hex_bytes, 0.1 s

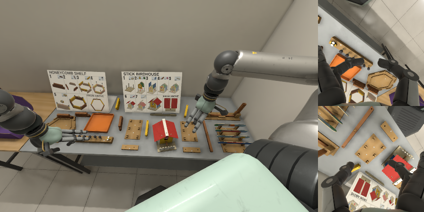R 220 489 362, -1 100 0, -68 -1 -73, 80, tips 0 -50 145, 23 103 129, 0 48 146, -23 102 129. L -440 517 209, 0 100 0, -83 0 -56, 28, tips 0 24 129, 23 -103 129, 0 -22 130, -23 -101 131. Base. Camera 681, 0 74 67, 100 0 0

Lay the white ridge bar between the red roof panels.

8008008008008008005EA800800800800800800800800800800800800800800800800800800C7B800800800800800800800800800800800800800800800
